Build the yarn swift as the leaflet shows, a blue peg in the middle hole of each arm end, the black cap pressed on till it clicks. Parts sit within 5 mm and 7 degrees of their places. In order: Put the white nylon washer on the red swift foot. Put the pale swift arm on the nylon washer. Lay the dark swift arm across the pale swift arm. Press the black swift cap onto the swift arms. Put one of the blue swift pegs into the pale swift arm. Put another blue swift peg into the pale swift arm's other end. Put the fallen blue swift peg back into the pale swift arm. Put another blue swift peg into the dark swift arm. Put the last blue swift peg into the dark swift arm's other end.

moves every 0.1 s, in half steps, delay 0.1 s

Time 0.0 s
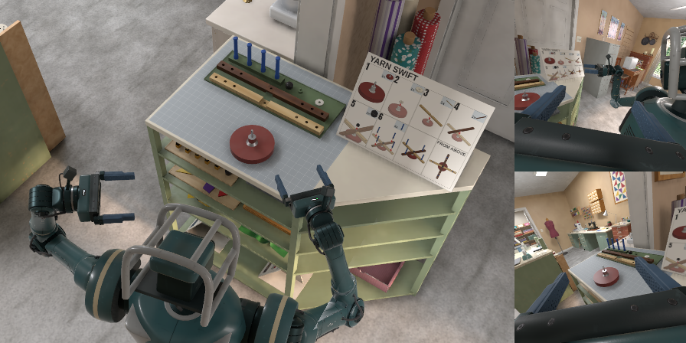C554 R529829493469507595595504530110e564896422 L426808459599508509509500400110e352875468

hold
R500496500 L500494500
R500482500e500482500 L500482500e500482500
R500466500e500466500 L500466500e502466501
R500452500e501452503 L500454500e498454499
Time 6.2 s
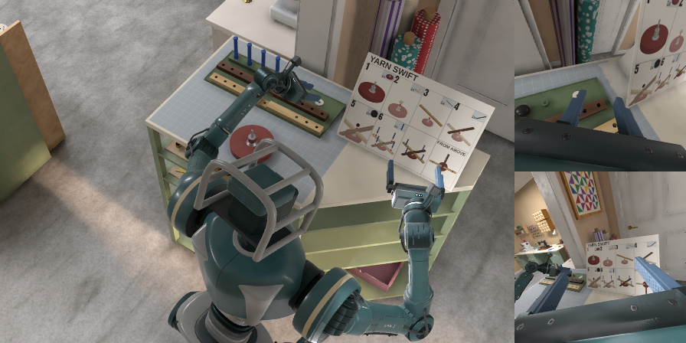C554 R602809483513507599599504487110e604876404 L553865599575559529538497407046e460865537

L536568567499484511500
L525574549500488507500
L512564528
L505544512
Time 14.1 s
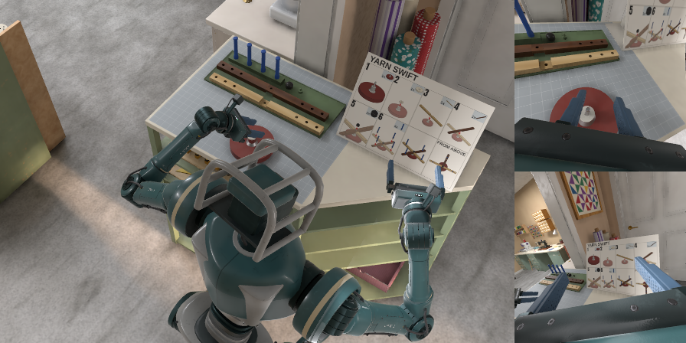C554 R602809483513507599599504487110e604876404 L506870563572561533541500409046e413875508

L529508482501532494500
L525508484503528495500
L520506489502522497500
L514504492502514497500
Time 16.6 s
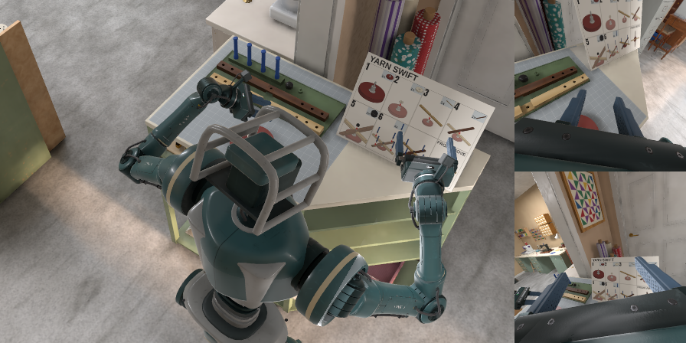C554 R602779483513507599599504487110e605846405 L514842559582556511513501401046e416846511

hold
hold
R500500500
hold
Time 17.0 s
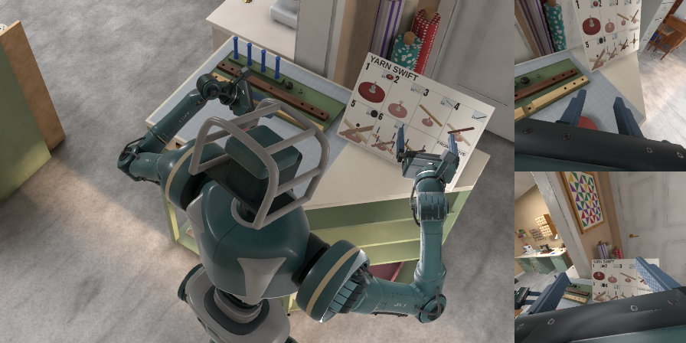C554 R602777483513507599599504487110e604844404 L513840559582556511513500401046e416843510

hold
B499500501
B499500505
B500499511
B501498519
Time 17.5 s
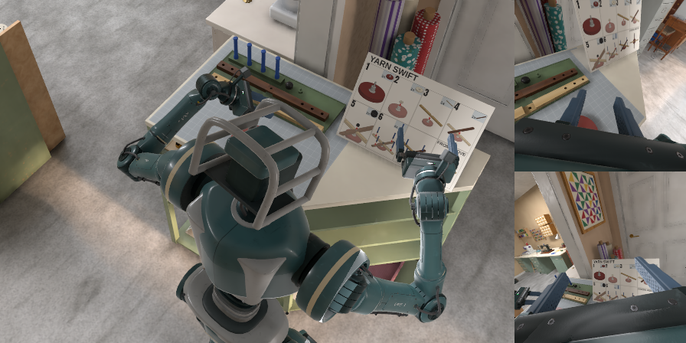C554 R602777484512507599599504488110e604844405 L513840559582556512514501401046e415843510

B500498526
B500497532
B500497539
B500496545
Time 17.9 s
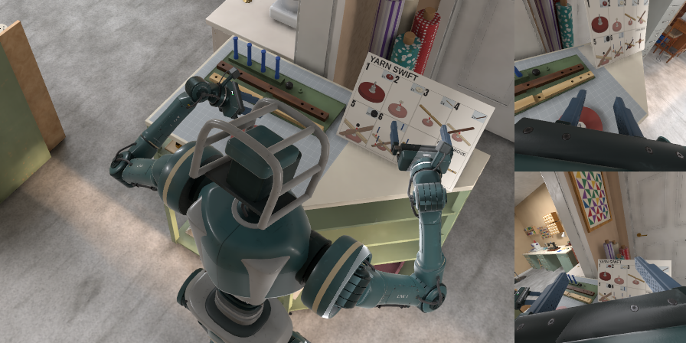C554 R599777490506507600600504493110e605844412 L505840559581556516519501402046e410843504

B500496551
B500495556
B500495561
B500494566
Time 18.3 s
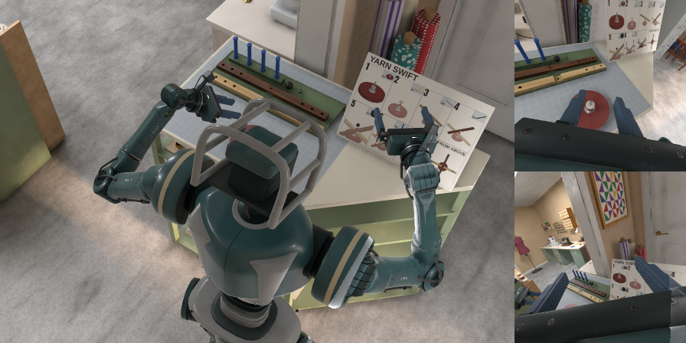C554 R588777504490507599599504509110e607844427 L484840558578556529535501406046e400843489

B500494570
B500494574
B501494578
B501493580
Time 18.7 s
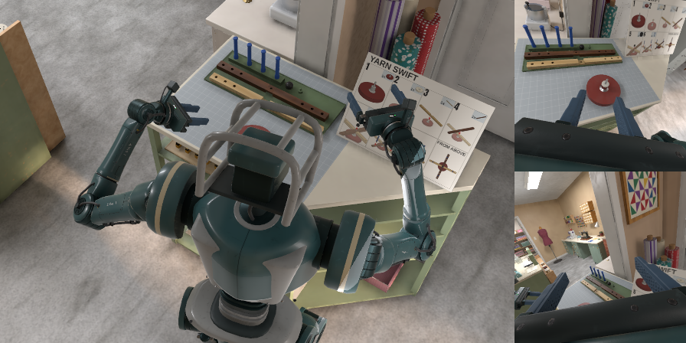C554 R571777520470507595595504530110e605844449 L459840551570556545553501415046e390843467

L500500500 B500493583
B500493585
B500493586
B500492586
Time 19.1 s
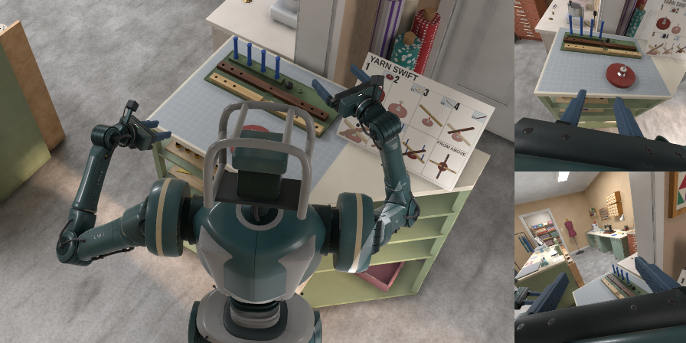C554 R547777534448507585585504552110e597844473 L430840537557556560572501431046e384843438

B500492586
B501493586
B501493585
B500493583
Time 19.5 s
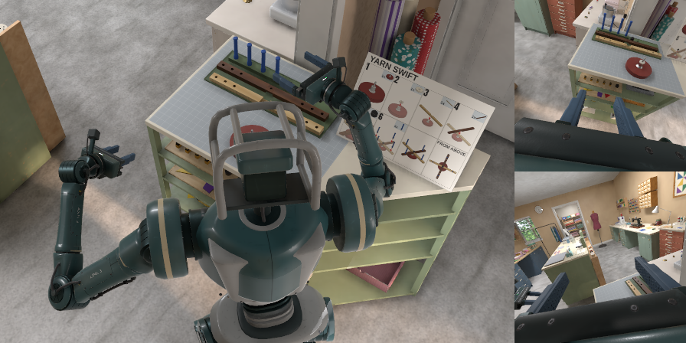C554 R519777542428507569569504572110e583844496 L406840515540556573587501452046e386843408

B500493580
B500493577
B501494574
B500494572
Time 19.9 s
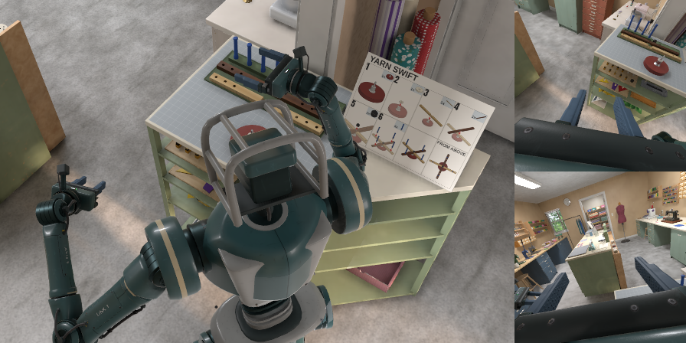C554 R492777542414507550550504586110e565844513 L388840489521556580596501474046e395843381

B500494567
B500495562
B500495557
B500496552
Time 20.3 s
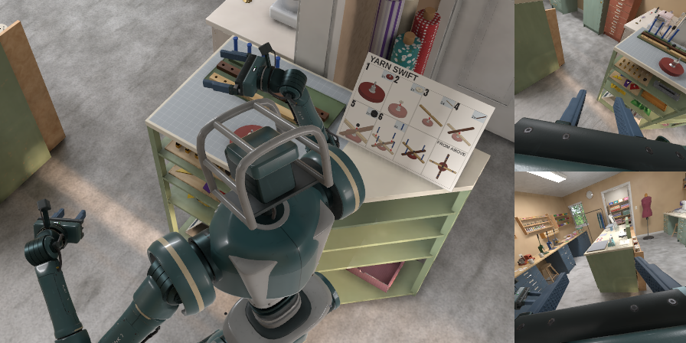C554 R470777538405507532532504595110e547844524 L379840465505556583600501494046e407843360

B500496546
B500497540
B500497533
B500498526
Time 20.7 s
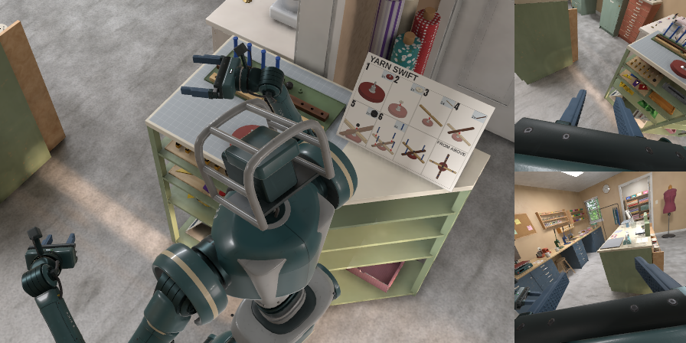C554 R455777532402507518518504598110e534844529 L375840447493556583600501508046e418843347

B500498519
B500499513
B500499506
hold
